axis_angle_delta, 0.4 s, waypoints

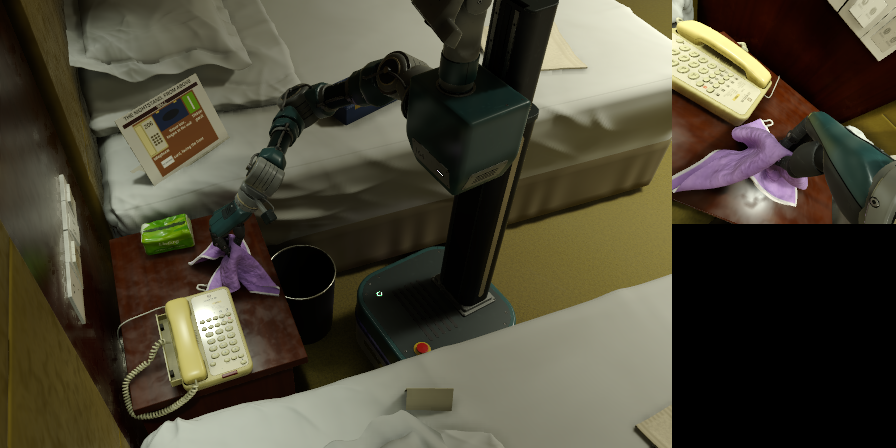R 525 -181 78, 0 0 -100, 98 -18 0, 0, tips 14 39 125, 22 51 126, 3 49 126, -12 47 122, -27 49 110. Base. Camera 791 814 1212, -34 -60 -72, -87 49 -1

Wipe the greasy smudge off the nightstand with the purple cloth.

position: -4.0 0.1 -4.5; rotation: 0.10 0.99 -0.05 0.4; thumb: 0.7 4.2 -2.4; index: -0.3 -2.5 -1.3; middle: 0.2 -1.3 -0.7; ring: 0.0 0.1 0.0; little: 0.0 0.1 0.0
base: 0.0 0.0 0.0
